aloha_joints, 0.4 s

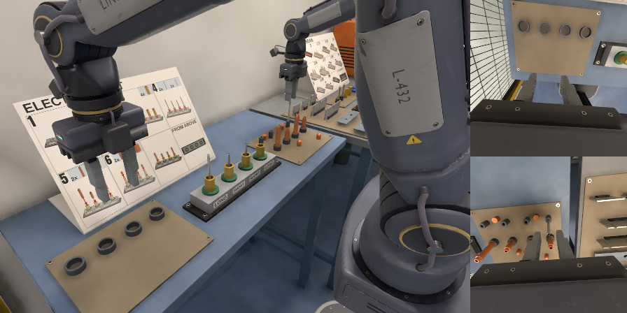R joints 3 37 -10 74 -15 66 -5, 551 -326 123, 0 0 -100, 0 -100 0, 26. L joints 19 18 0 86 -20 71 -13, 448 411 184, 0 0 -100, 0 -100 0, 42. Torso joints 529. Base. Camera 73 574 448, 55 -67 -50, -77 -64 0
[0.329, 0.320, -0.004, 1.495, -0.351, 1.231, -0.228, 0.38, 0.045, 0.650, -0.178, 1.291, -0.260, 1.155, -0.085, 0.24, 0.529, 0.000, 0.000, 0.000]

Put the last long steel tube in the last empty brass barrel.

[0.329, 0.320, -0.004, 1.495, -0.351, 1.231, -0.228, 0.38, 0.062, 0.689, -0.180, 1.324, -0.261, 1.080, -0.082, 0.24, 0.529, 0.000, 0.000, 0.000]
